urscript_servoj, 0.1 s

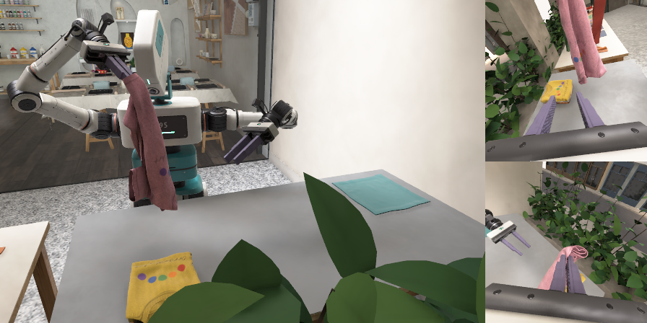R joints 129 38 -65 97 99 -81 26, 454 -55 1336, 67 54 -52, 68 -72 13, 4. L joints 79 84 -58 112 130 -57 -51, 467 228 1085, 42 -77 -48, -91 -36 -22, 49. Torso joints 284. Base. Camera 1415 45 1478, -90 20 -38, 22 98 0
servoj([2.2453, 0.6617, -1.1262, 1.6975, 1.7295, -1.4126, 0.4464]) # right
rq_move(247) # right
servoj([1.3701, 1.4594, -1.0140, 1.9582, 2.2733, -0.9971, -0.8916]) # left
rq_move(157) # left
set_torso([0.284])
set_base([0.000, 0.000, 0.0000])

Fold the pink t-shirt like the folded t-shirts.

servoj([2.2713, 0.6234, -1.1188, 1.6353, 1.7051, -1.4213, 0.3911]) # right
rq_move(255) # right
set_base([0.000, 0.000, -0.0002])
